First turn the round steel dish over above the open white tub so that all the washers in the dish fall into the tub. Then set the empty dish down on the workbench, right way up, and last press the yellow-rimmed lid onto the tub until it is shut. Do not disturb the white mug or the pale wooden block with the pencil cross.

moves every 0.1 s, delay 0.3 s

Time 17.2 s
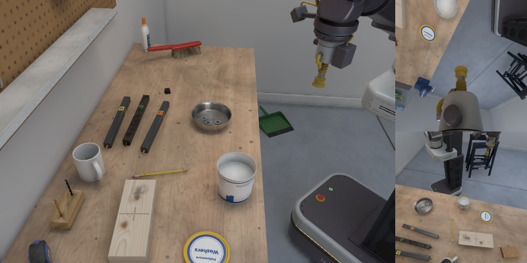C540 R559580383500600500578500563040e576541398

hold
R499503504
R496507509500499500500
R492515520500496500500
R487523531500494500500
R484530541500492500500
R482533546500490500500
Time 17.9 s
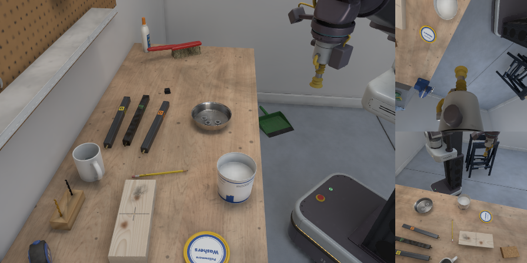C540 R558582386500600500577500564040e575544401

R481535546500488500500
R481535546500487500500
R481535546500486500500
R481535547500486501500
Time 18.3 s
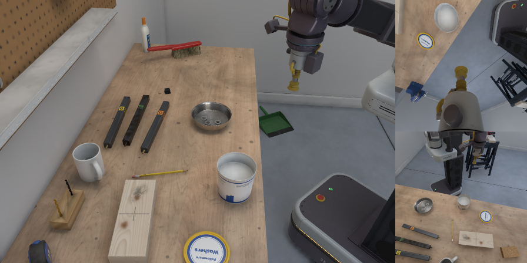C540 R551595403501600500568500573040e570555416

R481534547500485501500
R481535547500485500500
R481535547501484500500
R481535546501484500500
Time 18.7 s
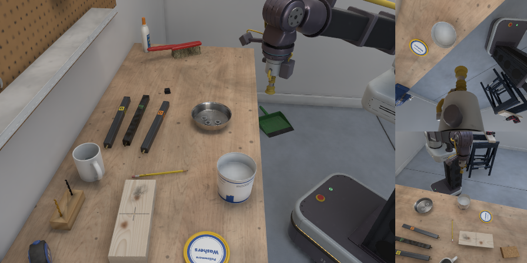C540 R544608421500600500553500585040e565567432

R481534546500484501500
R481535546500484500500
R481535547500484500500
R481535546500484500500
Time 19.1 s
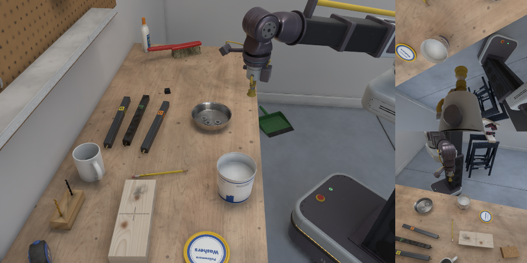C540 R536622439500600500534500594040e559579448

R481535546500485501500
R481535545501486501500
R482536546501487500500
R482536545500488500500
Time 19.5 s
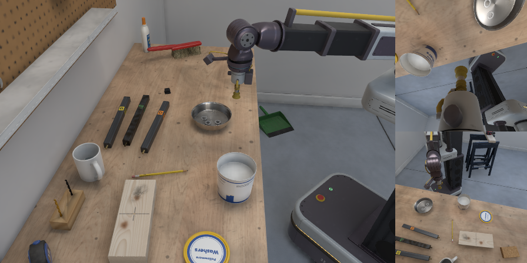C540 R529636457500600499513501599040e552591464

R482535544500489500500
R483534542500491500500
R485528535501493500500
R490520525500496500500
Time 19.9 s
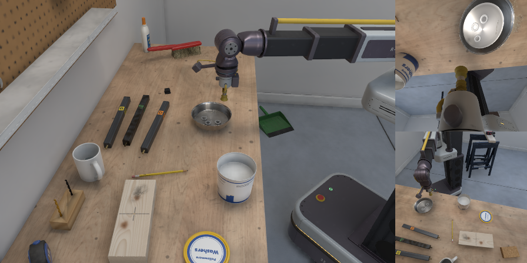C540 R522650475500600500496500600040e546603479

R495511513
R498505506500499500500
hold
R500499500
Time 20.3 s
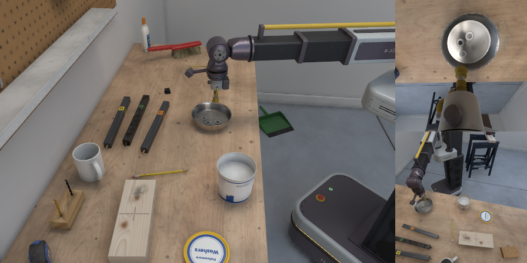C540 R517659485500600499489501599040e542611488

hold
hold
R500501501
R500506503
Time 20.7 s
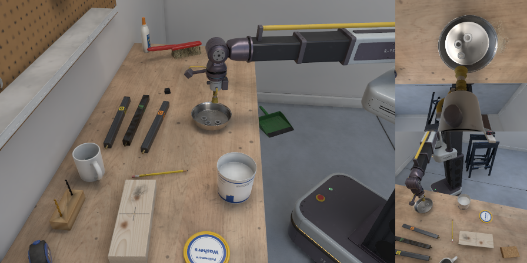C540 R517659486500600500489500599040e542611489

R499513508
R498526514
R497538519500499500460
R498543516
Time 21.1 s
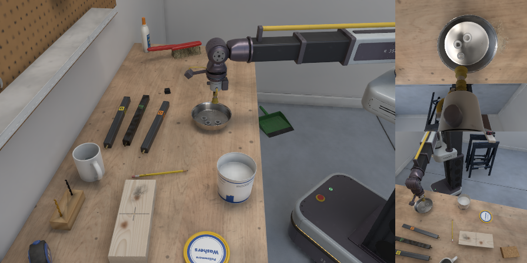C540 R517661487500600500489500599040e542613490

R499538511
R500530505
R500523502
R500515500
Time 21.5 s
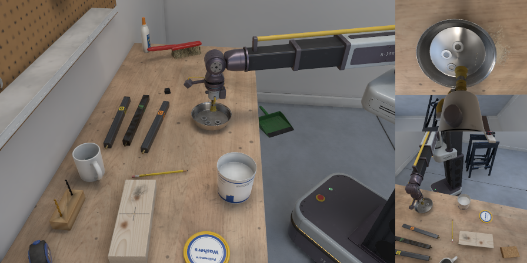C540 R516676493500600500488500599000e541626495

R500509499
hold
R500504499
hold
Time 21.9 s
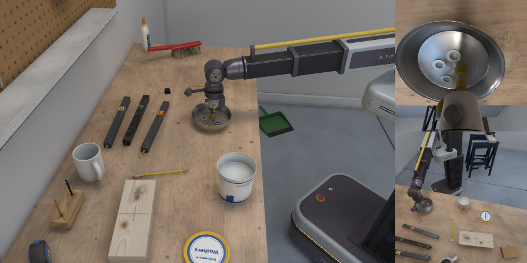C540 R516682493500600500488500599000e541631495

hold
R500500500
R500493500500499500500
R500476499500497500500
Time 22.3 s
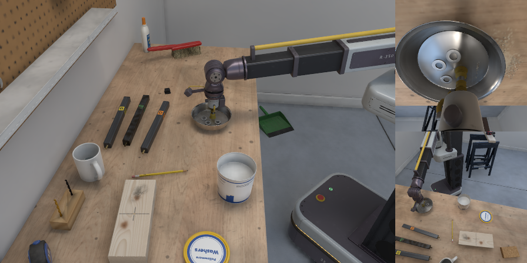C540 R516682493500600500488500599000e541632495

R501457498500495500500
R502445492500491500500
R503443485500488500500
R504449471500485500500
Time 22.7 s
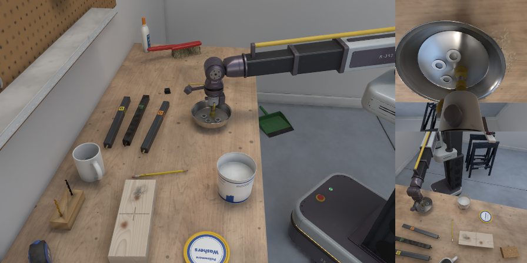C540 R516675493500600500484500599000e541625495

R506458460500485500500
R507471449500485500500
R507482444500485500500
R507490444499486500500
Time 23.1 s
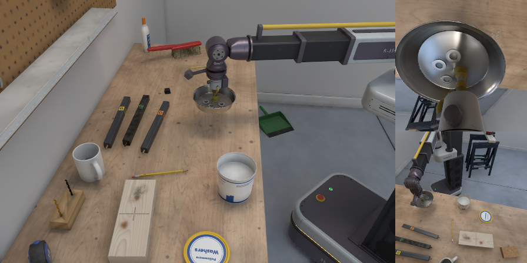C540 R518655483500600500467500594000e542608486

R507495447499489500500
R506497459499493500500
R504498473500496500500
R502498488500498500500
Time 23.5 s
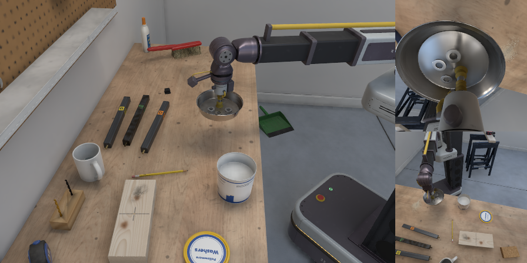C540 R520650462500600500450500587000e544604468

hold
hold
hold
R499497500501500502500
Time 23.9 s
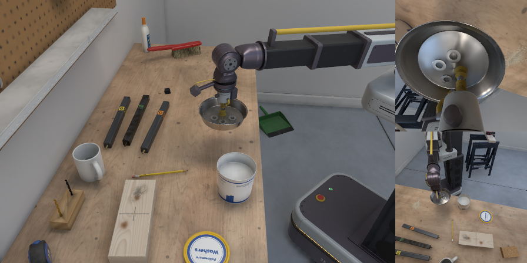C540 R521650455500600500447500585000e545603461

R499495499503500505500
R497492496507500509500
R495490491510500513500
R492488483512500516500
R491487477513500517500
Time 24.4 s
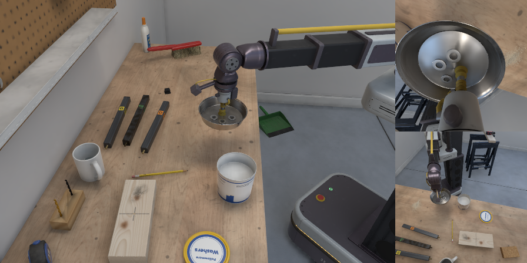C540 R521649454494600505447493585000e547602459

R491488471514500517500
R490489467514500516500
R491490465513500516500
R491490464513500517500
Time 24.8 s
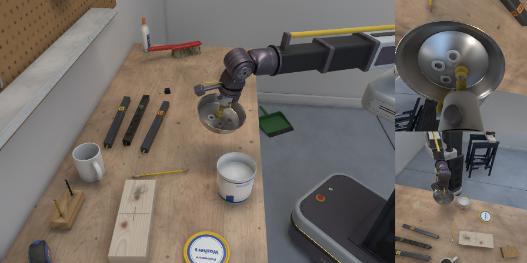C540 R517644446473594522451467581000e553601445

R493492466513500517500
R495493468513500517500
R498495472514500516500
R500496477514500516500
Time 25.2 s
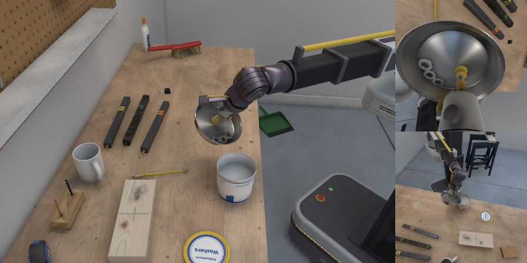C540 R514641433454580538461443573000e558604426

R503497484514500517500
R506498489513499517500
R509497492513499517500
R510497493513500516500
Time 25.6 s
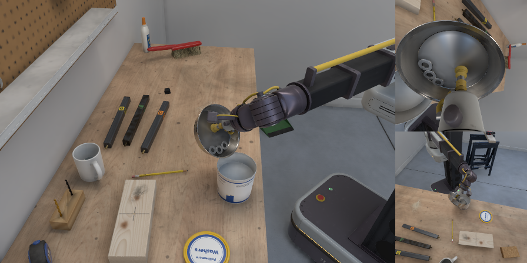C540 R513640423439560551476424560000e564611412

R510497493513500516500
R510495492513500516500
R511494492514500517500
R511492492514501517500
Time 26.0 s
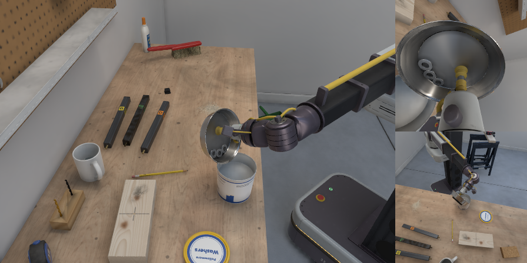C540 R517639420428535559494411545000e571621407

R512493491514500517500
R512493491513500517500
R512495491514500517500
R512494490513500516500
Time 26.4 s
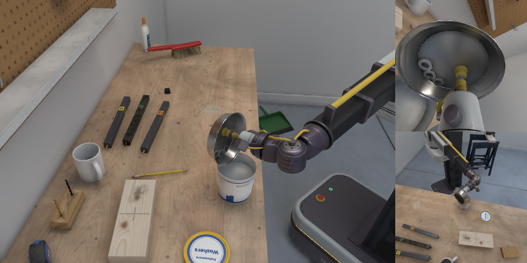C540 R521637417423507563515405528000e577631402

R512494490514500517500
R513493490513500517500
R512494491513500516500
R512494491512500515500
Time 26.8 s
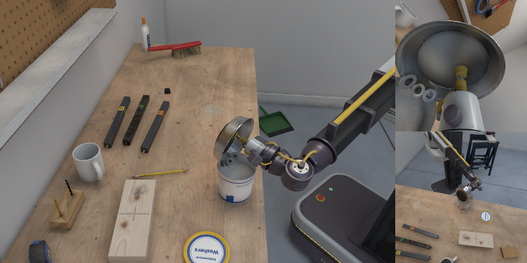C540 R525635413425478562536407511000e580641399

R509497493510500512500
R506499495506500508500
R503499498503501504500
R501499500
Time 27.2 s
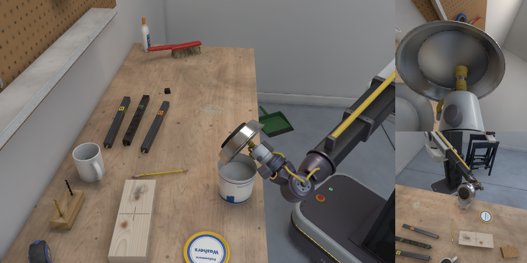C540 R530633409431454556554416497000e581650398

hold
hold
hold
hold
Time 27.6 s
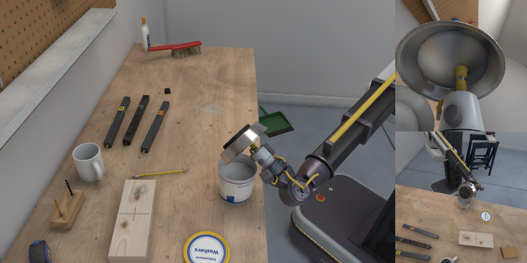C540 R530633409433450555557418494000e581652398

R500498501
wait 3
R500499506498500498500
R499498512495500496500
R497497522491501493500
R495496530488502491500
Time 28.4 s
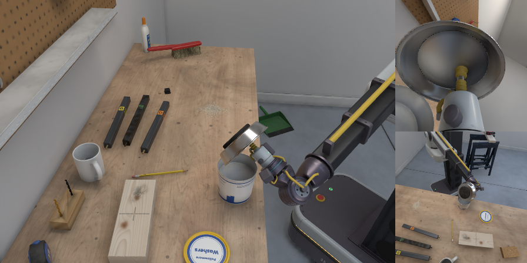C540 R530633409433450555557418494000e581651399

R494496537485503489500
R494496539483503488500
R494498539483502487500
R493498539484502487500
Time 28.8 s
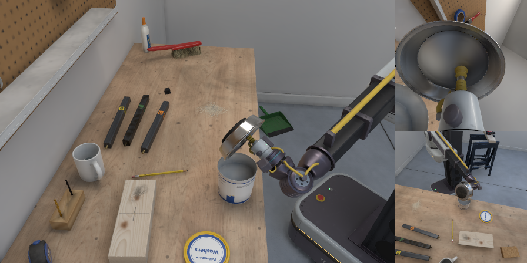C540 R529632418430464562548412504000e581643405

R493499539484502487500
R494499539483503487500
R494499539483503487500
R494499539484503487500
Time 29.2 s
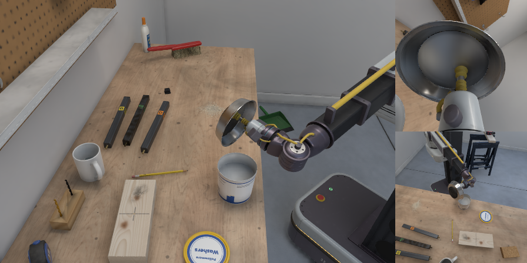C540 R526631433428491569533408522000e581631416

R493499539484502487500
R494499539484503488500
R494499539483503488500
R494501539483503487500
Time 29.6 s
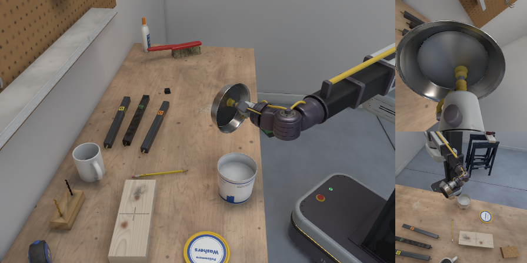C540 R524632448432520571518411542000e577620429

R494503539484502487500
R494505539484502487500
R494509537484503488500
R494513536483503487500
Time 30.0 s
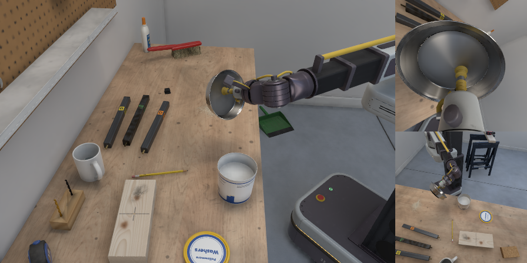C540 R521632463440546566505421561000e572609445

R494517534483503487500
R495521532484502487500
R495525528484503488500
R496530524484503487500
